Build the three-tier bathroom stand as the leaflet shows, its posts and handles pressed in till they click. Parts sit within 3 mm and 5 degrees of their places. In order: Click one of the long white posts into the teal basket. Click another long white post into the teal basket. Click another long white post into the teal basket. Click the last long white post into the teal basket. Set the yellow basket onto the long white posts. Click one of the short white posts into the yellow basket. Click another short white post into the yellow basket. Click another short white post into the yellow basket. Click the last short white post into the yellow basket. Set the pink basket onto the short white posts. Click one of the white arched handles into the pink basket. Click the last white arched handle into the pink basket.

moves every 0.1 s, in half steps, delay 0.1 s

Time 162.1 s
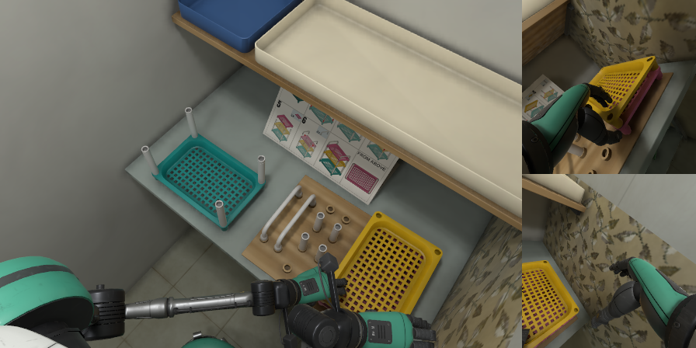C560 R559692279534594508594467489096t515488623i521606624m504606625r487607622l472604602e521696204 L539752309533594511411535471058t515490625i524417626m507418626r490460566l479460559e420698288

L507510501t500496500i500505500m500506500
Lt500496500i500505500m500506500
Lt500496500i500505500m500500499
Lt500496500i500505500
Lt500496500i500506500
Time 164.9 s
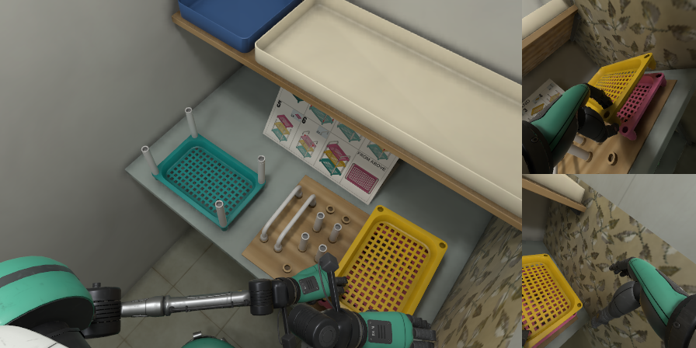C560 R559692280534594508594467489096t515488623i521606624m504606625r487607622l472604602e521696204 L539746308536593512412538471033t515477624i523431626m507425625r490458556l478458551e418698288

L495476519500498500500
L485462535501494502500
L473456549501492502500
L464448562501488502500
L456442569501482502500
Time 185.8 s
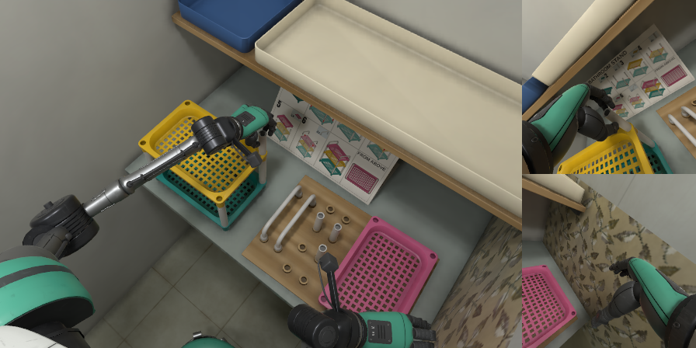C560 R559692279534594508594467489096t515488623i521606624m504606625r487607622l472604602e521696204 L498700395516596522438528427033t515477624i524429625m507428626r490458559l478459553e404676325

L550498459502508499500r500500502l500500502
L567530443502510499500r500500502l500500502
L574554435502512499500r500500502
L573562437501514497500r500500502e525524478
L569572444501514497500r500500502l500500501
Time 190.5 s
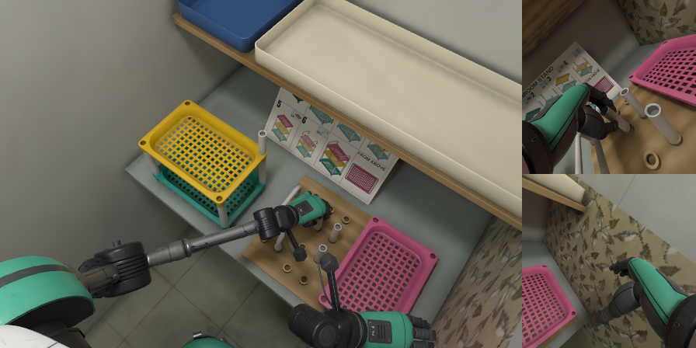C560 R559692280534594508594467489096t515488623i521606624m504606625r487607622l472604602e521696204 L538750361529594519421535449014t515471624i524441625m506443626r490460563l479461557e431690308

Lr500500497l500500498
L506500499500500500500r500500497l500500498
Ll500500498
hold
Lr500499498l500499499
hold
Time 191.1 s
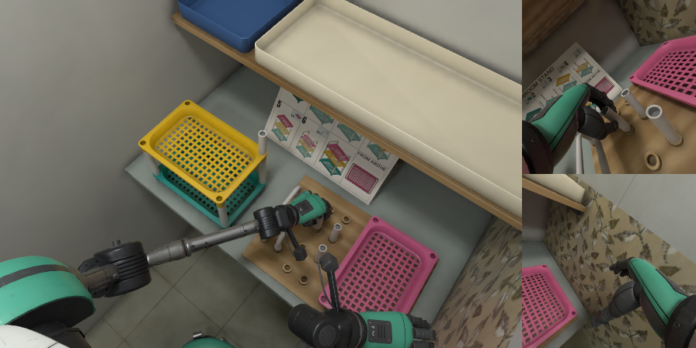C560 R559692280534594508594467489096t515488623i521606624m504606625r487607622l472604602e521696204 L538749361529594519421535449014t515471624i524441625m506443626r491460558l479460552e430690308

L504500500
L504486500r499499499l500499499
L503470497500498500500
L496450486503492501500
L484432474503484501500t501487496r500498499e465518474
L469418470503480503500t501486496
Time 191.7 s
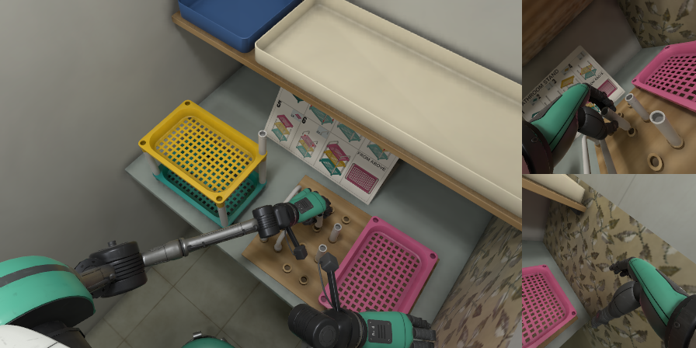C560 R559692280534594508594467489096t515488623i521606624m504606625r487607622l472604602e521696204 L537743360529594520423535448014t515471624i524442625m506443626r490459556l478459551e427691307

L455414472502478505500t501484495i498506498m499508496
L441416480501480506500t501483495i498507498m499509496
L432418490496484506500t502482494
L426424500494490507500i499508497
L423430508492494508500
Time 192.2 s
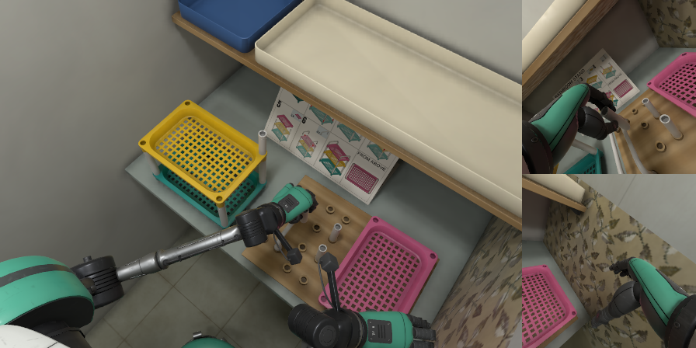C560 R559692280534594508594467489096t515488623i521606624m504606625r487607622l472604602e521696204 L523721354523594525432534435013t515471624i523441625m506444625r490457556l478458551e415694301

L419436514492498508500
L414440518492500508500
L410444520493502505500
L407448521495502502500
L405454522
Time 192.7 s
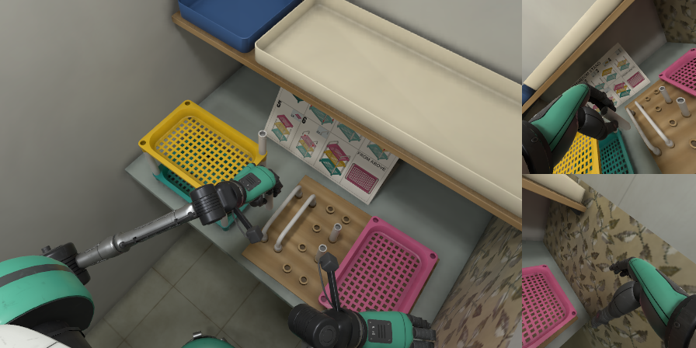C560 R559692280534594508594467489096t515488623i521606624m504606625r487607622l472604602e521696204 L500704357519596520432528432013t516471624i524441625m506444626r490457556l478458551e397688306

L404458520499502498500
L408470519500504496500
L417484515502504495500t501482495
L446506511
L478522505
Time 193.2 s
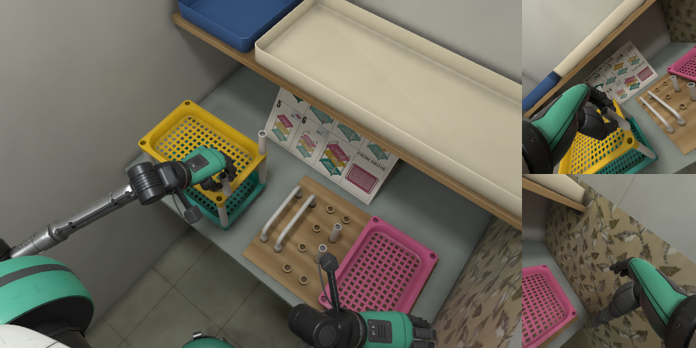C560 R559692280534594508594467489096t515488623i521606624m504606625r487607622l472604602e521696204 L475695361522595520431530434013t516471624i524441625m506444626r490457556l478458551e373677301

L499522503t500485496i499507498m500507497
Lt500487497i499505499m500506498
hold
hold
Li499506498
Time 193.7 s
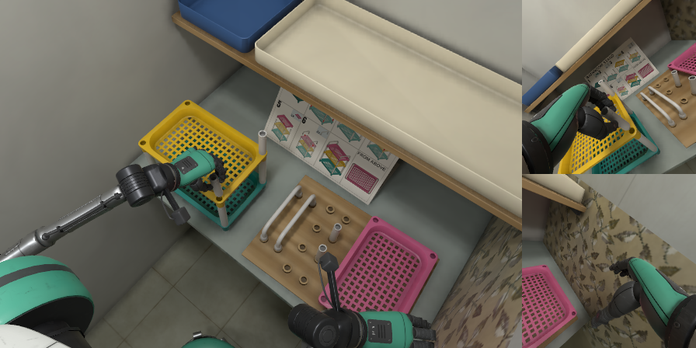C560 R559692280534594508594467489096t515488623i521606624m504606625r487607622l472604602e521696204 L471698362523595520431530434014t515471625i524441625m506443626r490457556l478458551e370676298

hold
hold
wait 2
L509498500
hold
L508498499
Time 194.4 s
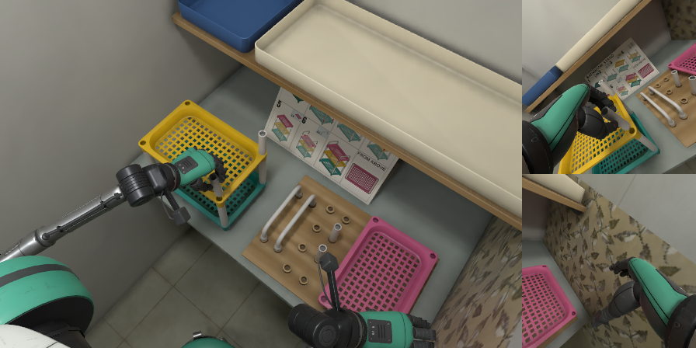C560 R559692280534594508594467489096t515488623i521606624m504606625r487607622l472604602e521696204 L471698362523595520431530434014t515471625i524442625m506443626r490457556l478458551e370676298

hold
hold
L508500499499500503500
L508502499498500505500
L511502500497500508500
L513502499495500509500
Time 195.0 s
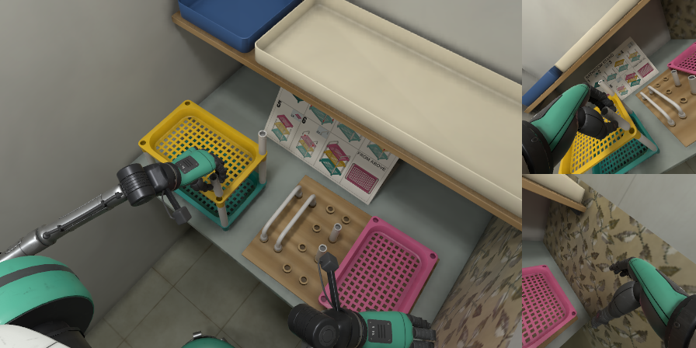C560 R559692280534594508594467489096t515488623i521606624m504606625r487607622l472604602e521696204 L471698362521596519431529434014t515471625i524442625m506443626r490457556l478458551e370676299

L512502497496500506500
L510502498496500506500
L508506499
L507510501
L506514499
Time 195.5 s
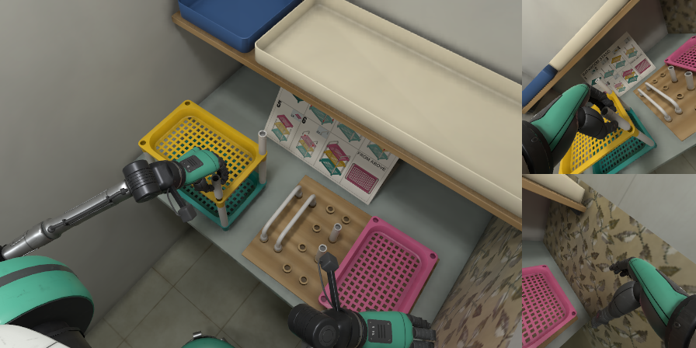C560 R559692280534594508594467489096t515488623i521606624m504606625r487607622l472604602e521696204 L472699361516597516429523433014t515471625i524442625m506443626r490457556l478458551e372675303

L508516499
L508518499
L508518499
L506512499
hold
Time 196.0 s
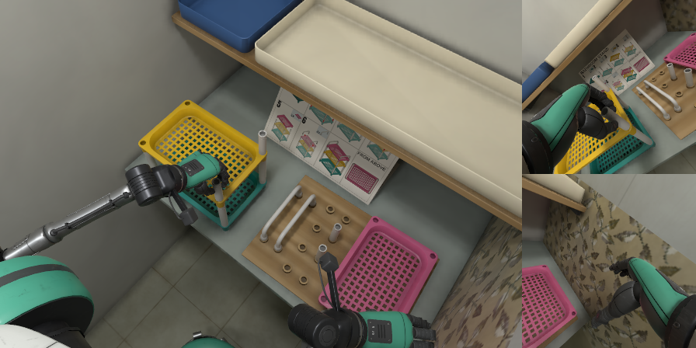C560 R559692280534594508594467489096t515488623i521606624m504606625r487607622l472604602e521696204 L472703361516597516429523433014t515471625i524442625m506443626r490457556l478458551e372676301

Lt502486496i498506498m500507497
Lt502484495i498507498
Lt502483494i498507497m500508496
hold
hold
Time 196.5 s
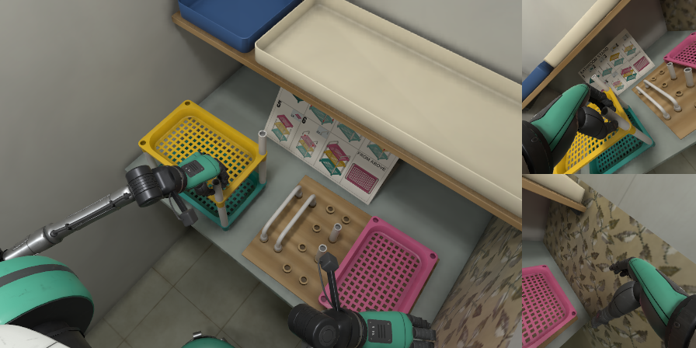C560 R559692280534594508594467489096t515488623i521606624m504606625r487607622l472604602e521696204 L472704361516597516429523433013t515471624i523441625m506443626r490457556l478458551e372676301

hold
L508508499t502481494i499509497m499509496
L508516499t502478493i499510497m499510496
L508522499t502476492i498511496m499511495
L506528499i498512496
R511502500 Lt502476491m499512494
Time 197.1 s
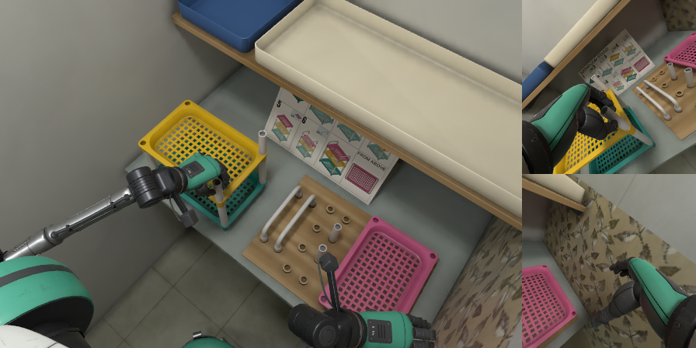C560 R559692280534594508594467489096t515488623i521606624m504606625r487607622l472604602e521696204 L472704361517597517429524433013t515470624i524441625m506443626r490457556l478458551e372676300

Lt502476492i498511496m499513494
L506514499
L506504499
L507496501
L506490499
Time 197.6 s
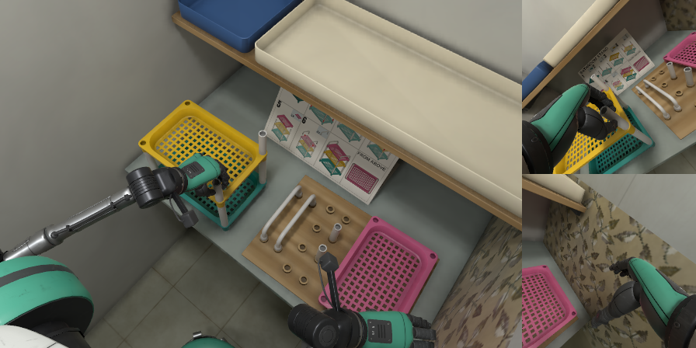C560 R559692280534594509594467489096t515488623i521606624m504606625r487607622l472604602e521696204 L472705361517597516429523433012t515469624i523441625m505443626r490457556l478458551e372676301

L508490499
L508492499
hold
hold
hold
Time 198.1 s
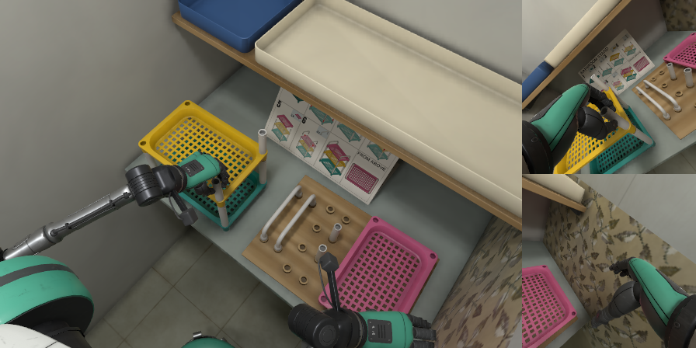C560 R559692280534594508594467489096t515488623i521606624m504606625r487607622l472604602e521696203 L472703361516597516429523433012t515469624i523441625m505444626r490457556l478458551e372676301

L508504499t501488497i499506498m500507497
L508508499t500501500i500501500m500501500
Li500499500m500499500
Lt500501500i500498500m500498500
Lt500501500i500498500m500498500
L507496501t500502500i500497500m500497500
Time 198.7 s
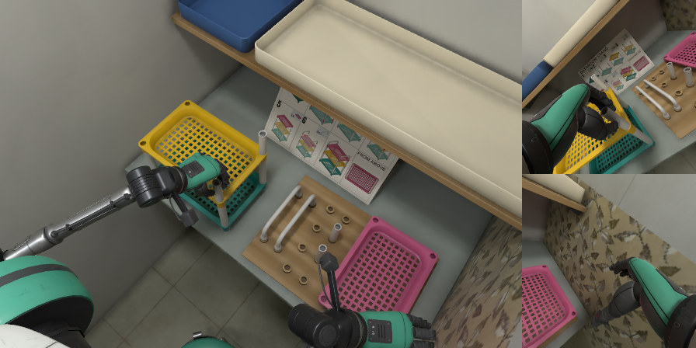C560 R559692280534594508594467489096t515488623i521606624m504606625r487607622l472604602e521696203 L472704361516597516429523433017t515472624i524439626m505442626r490457556l478458551e372676301

L507480501t500508500i500491500m500488499r500501504l500500502
L510464498t500512500i500487500m500484499l500501503
L518458486501502502500t500512500i500486500m501484499r500502507l501502506
L529464472503504501500t500506500
L552494455502508499500r500499503l500500503
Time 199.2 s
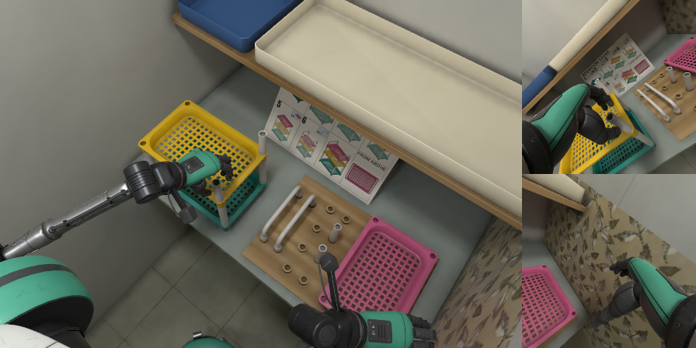C560 R559692280534594508594467489096t515488623i521606624m504606625r487607622l472604602e521696203 L473697360516597516429523434045t515484624i524424626m506424625r490459562l479460556e372675303

L574526446502510499500r500500502l500500502
L589546450503512497500r500500502l500500502
L596554460503514497500
L597560468503514497500r500501501
L600560474503514497500r500501501l500501501
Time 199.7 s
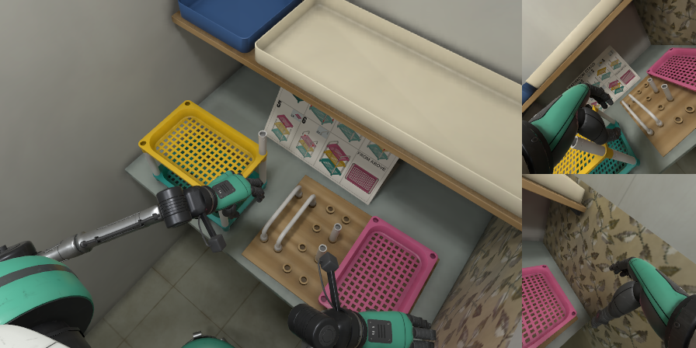C560 R559692280534594508594467489096t515488623i521606624m504606625r487607622l472604602e521696204 L492706348520597517423526442048t515485624i524422626m506422625r490459565l478460559e382682304

L600562478503514497500
L600562480502514495500
L599562481502516495500
L598562479504516494500
L598564479504516494500
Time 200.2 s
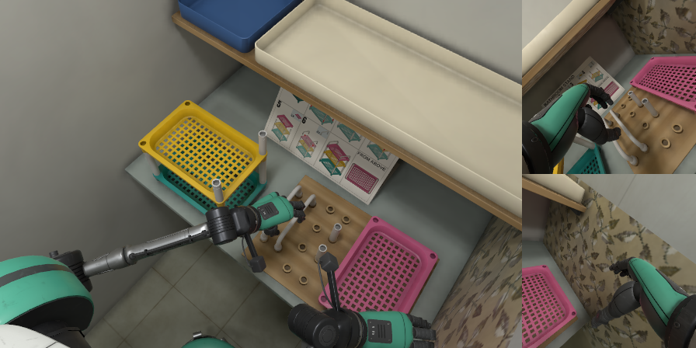C560 R559692280534594508594467489096t515488623i521606624m504606625r487607622l472604602e521696203 L516721343526595516417530453048t515485624i524422626m506422625r490460566l478461560e401691303

L595566478502516495500
L587566479500516496500
L572564480500514496500
L546556486501510497500
L524546494
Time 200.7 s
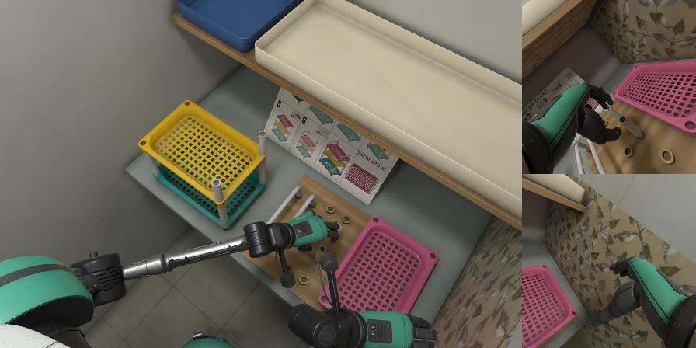C560 R559692280534594508594467489096t515488623i521606624m504606625r487607622l472604602e521696203 L536737338531594513413534465048t515485624i524422626m506422625r490460566l478461560e418693303

L509528500
hold
hold
L504502500500500500500
hold
hold
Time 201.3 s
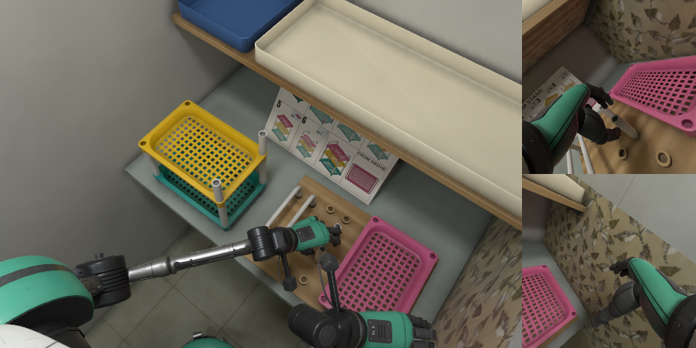C560 R559692280534594508594467489096t515488623i521606624m504606625r487607622l472604602e521696203 L537741337532594513413535466048t515485624i524422626m506422625r490460566l478461560e421693302

hold
hold
hold
L506504499
L506506499
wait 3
L506512499t500495500i500505500m500505500
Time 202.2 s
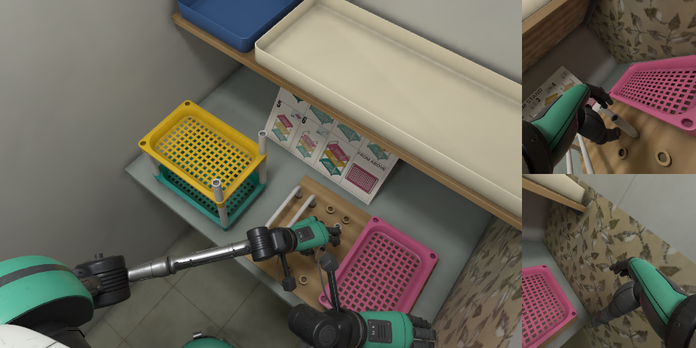C560 R559692280534594508594467489096t515488623i521606624m504606625r487607622l472604602e521696203 L537742338532594513413535466048t515485624i524422626m506422625r490460566l478461560e420693302

L508524499
L508534499t500495500i500505500m500505500
L509534500t500495500i500506500m500505500
L507532501t500496500i500506500m500505500
L506526499t500496500i500506500m500505500
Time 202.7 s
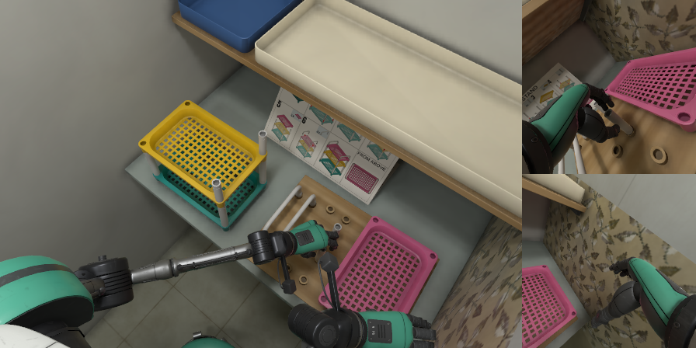C560 R559692280534594508594467489096t515488623i521606624m504606625r487607622l472604602e521696203 L537748338532594513413535466034t515479625i524429626m506429625r490460566l478461560e422694301

L506516499t500495500i500506500m500505500
Lt500495500i500506500m500505500
Lt500495500i500506500m500505500
Lt500495500i500506500m500505500
Lt500495500i500506500m500505500
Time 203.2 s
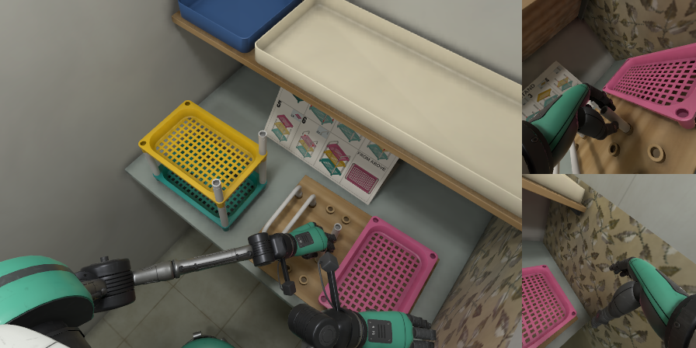C560 R559692280534594508594467489096t515488623i521606624m504606625r487607622l472604602e521696203 L538751338532594513413535466020t515472625i524438626m506437625r490460566l478461560e423694301

Lt500500499i500501499m500505500
Lt500495498i499503498m500501499
Lt501487497i499506498m500503498r500499498l501499498
Lt501482495i499508498m500505497r500500497
L506500499r500500497l501499497
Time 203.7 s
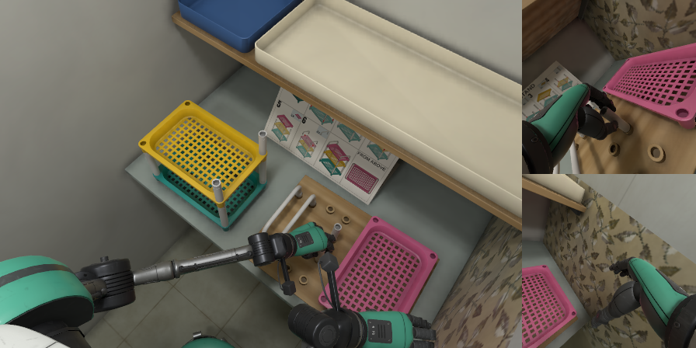C560 R559692280534594508594467489096t515488623i521606624m504606625r487607622l472604602e521696203 L537751338532594513413535466016t515471624i524441625m506439625r490460565l479461559e423694301

L506494499i498509497m500507497r500500497
L506490499m499508497r500500497l500500498
L506492499t502484495r500500497l500500498
L506498499r500500497l500500498
Ll500499498
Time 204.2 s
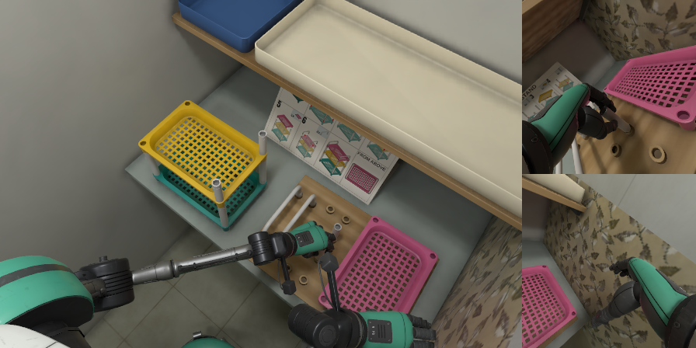C560 R559692280534594508594467489096t515488623i521606624m504606625r487607622l472604602e521696203 L537749337532594513413535466014t515469624i524442626m506439625r490460560l479460555e423694301

Lt502483495r500499497l500499498
Ll500499498
hold
Li498509497r499499499l500499498
hold
L506500499
L506486499r500499499
L503468501500498500500
L492450508501492502500
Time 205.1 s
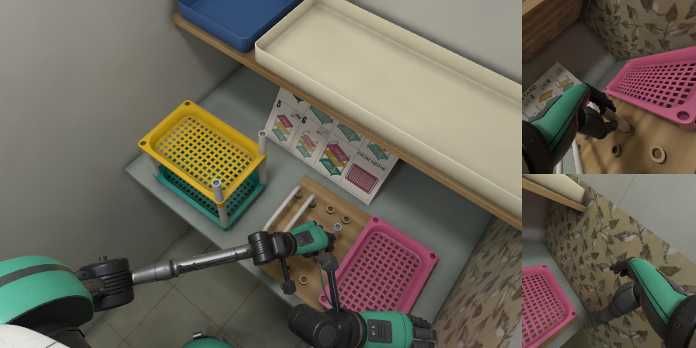C560 R559692280534594508594467489096t515488623i521606624m504606625r487607622l472604602e521696203 L537749337532594513413535466014t515469624i523442626m506439625r490458557l478458551e422694301

L479436516501488502500
L463424525501482502500
L453418532502476504500
L447418534501474506500e465500496
L442420538501474506500
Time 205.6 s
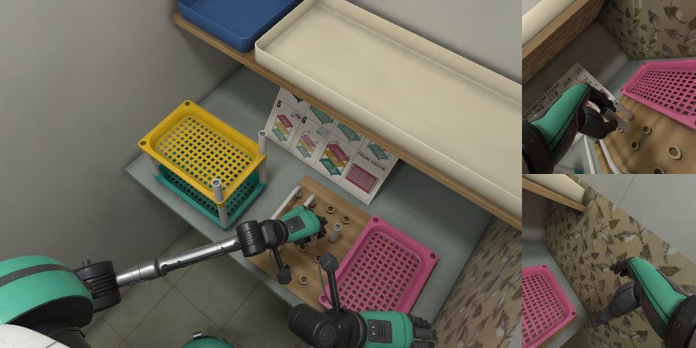C560 R559692280534594508594467489096t515488623i521606624m504606625r487607622l472604602e521696203 L529730342530594518418535455014t515469624i523442626m506439625r490458556l478458551e414695299

L440422542500474504500
L438424542500474504500
L437428545498476505500
L433432547498478505500
L429438548498480505500
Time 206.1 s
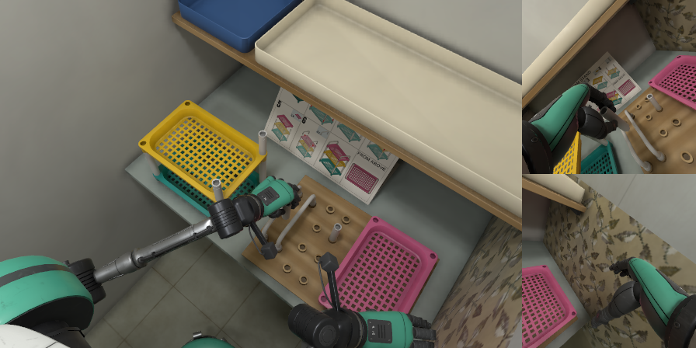C560 R559692280534594508594467489096t515488623i521606624m504606625r487607622l472604602e521696204 L511710353523595523429532438014t515469624i523442626m506439625r490458556l478458551e406694300

L426442550498482505500
L425448553497486503500
L424452555495488504500
L420460557495488504500
L417464556496488502500
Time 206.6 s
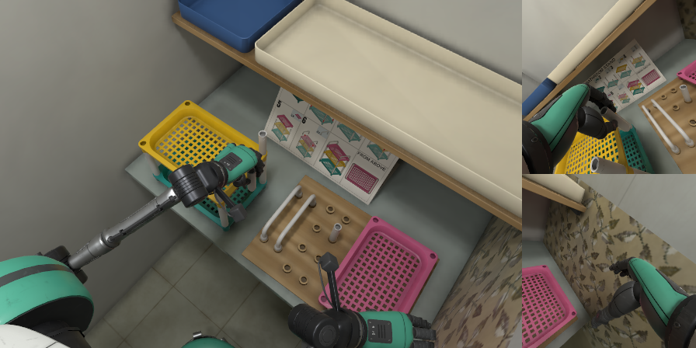C560 R559692280534594508594467489096t515488623i521606624m504606625r487607622l472604602e521696204 L492696364518595524437530428014t515469624i523442626m506439625r490458556l478458551e396689304

L413470556498490501500
L413476556498490501500
L411484556498490501500
L410490554498490501500
L409496551500488500500
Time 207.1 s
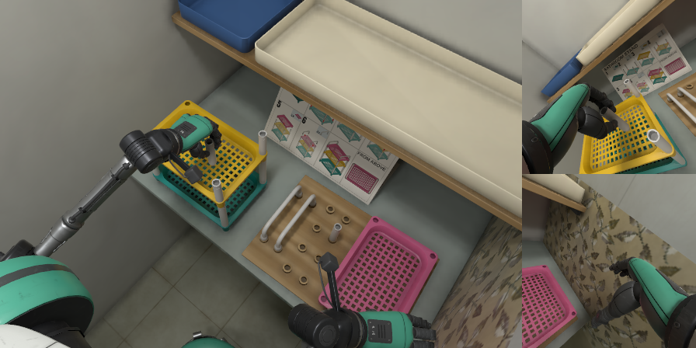C560 R559692280534594508594467489096t515488623i521606624m504606625r487607622l472604602e521696203 L466688380515596523445527421014t515469624i523442626m506439625r490458556l478458551e384683304

L408500549503488501500
L408506549504488500500
L407510547504486500500
L406516545504484500500
L408520545505484502500
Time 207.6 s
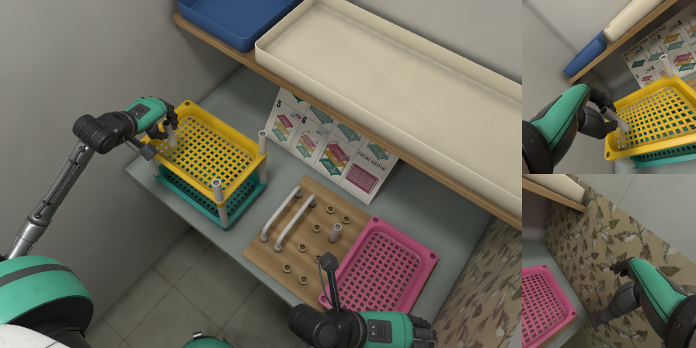C560 R559692280534594508594467489096t515488623i521606624m504606625r487607622l472604602e521696203 L440688393514596526454529416014t515469624i523442626m506439625r490458556l478458551e376681298

L415526541505486502500
L427530534505488502500
L456534519504492500500
L484532509
L501520502
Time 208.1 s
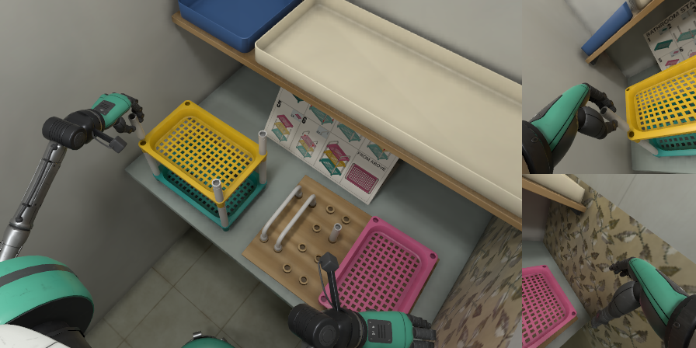C560 R559692280534594508594467489096t515488623i521606624m504606625r487607622l472604602e521696203 L418696403511594531463533413014t515469624i523442626m506439625r490458556l478458551e374682292

L506508499501498502500
hold
hold
hold
hold
hold
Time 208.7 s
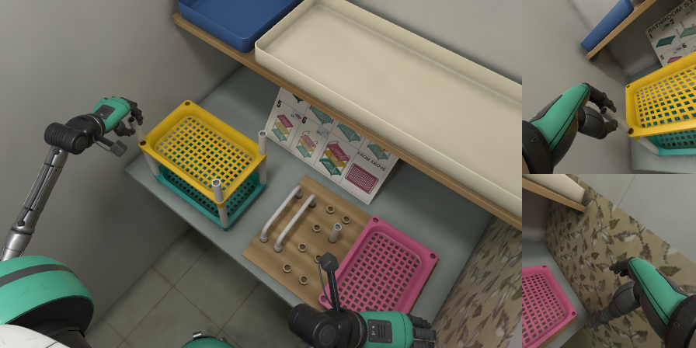C560 R559692280534594508594467489096t515488623i521606624m504606625r487607622l472604602e521696203 L417698403511594532465534413014t515469624i523442626m506439625r490458556l478458551e374683291

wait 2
L509494500
Lm500508496r500499500
L508494499
hold
L508498499
hold
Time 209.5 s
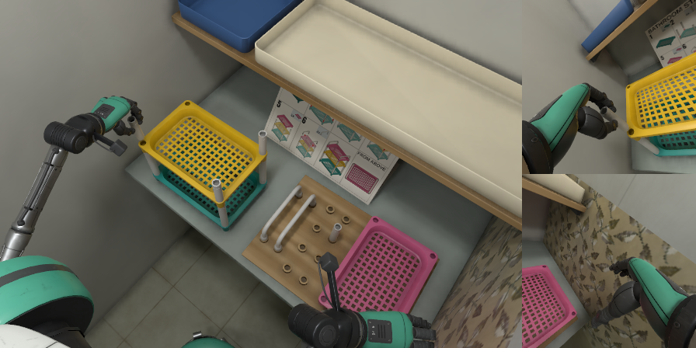C560 R559692280534594508594467489096t515488623i521606624m504606625r487607622l472604602e521696203 L417698403511594532464534413014t515470624i523442625m506440624r490457556l478458551e374682291

L509498500496500502500
L508500499494500501500
L508500499494500501500
L508500499494500501500
L509502500
L509506500
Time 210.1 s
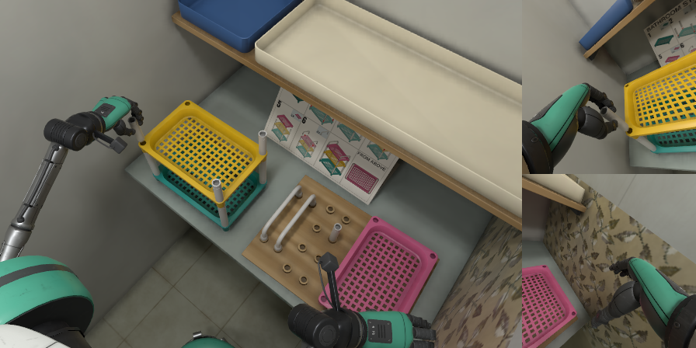C560 R559692280534594508594467489096t515488623i521606624m504606625r487607622l472604602e521696203 L418698403511595528465530412014t515470624i523442625m506440624r490457556l478458551e374682293

L508512499
L508514499
L508516499
L508516499
L506512499
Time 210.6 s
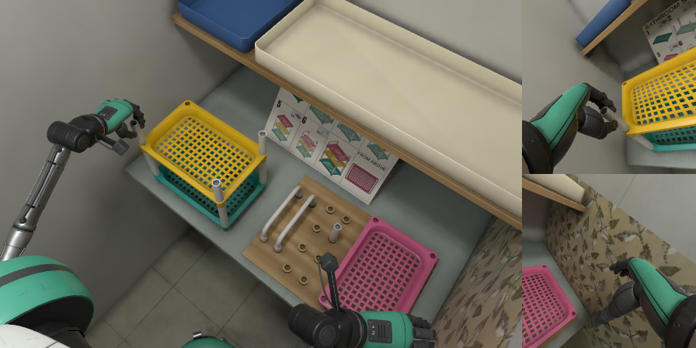C560 R559692280534594508594467489096t515488623i521606624m504606625r487607622l472604602e521696203 L418702403511596527464529411014t515470624i523442625m506440624r490457556l478458551e375682292

hold
hold
hold
hold
L508506499t503479493i498510496
L508514499t503476492i498512496m500510496
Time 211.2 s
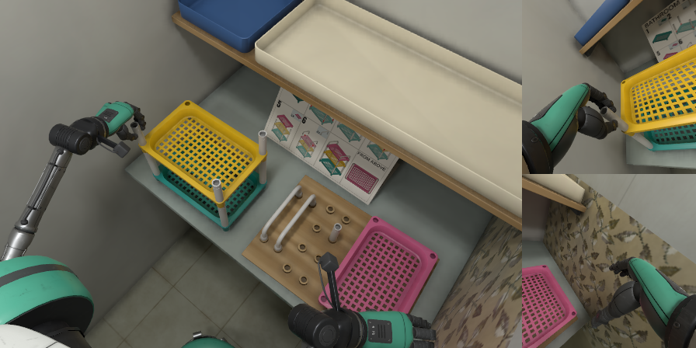C560 R559692280534594508594467489096t515488623i521606624m504606625r487607622l472604602e521696203 L418703403511596527464529411014t515470624i523442625m506440624r490457556l478458551e375683292

L508520499t503476491
L508526499i498512495
L508526499i498513495m500511495
L508522499
L508512499
